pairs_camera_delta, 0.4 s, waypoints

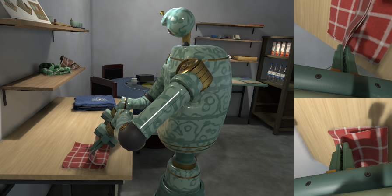R -258 181 1229, -69 71 17, 73 66 19, 3. L -249 237 1035, -69 70 17, 72 66 21, 3. Base. Camera 1397, 5 -96 -26

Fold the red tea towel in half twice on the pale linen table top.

R: position x=+0 y=+0 z=+1 rotation rx=-0.1 ry=+0.0 rz=+0.0 grip=-2 | L: position x=+0 y=+0 z=+0 rotation rx=-0.1 ry=+0.0 rz=+0.0 grip=-2 | base forward=+23 left=+0 turn_left=+0.0
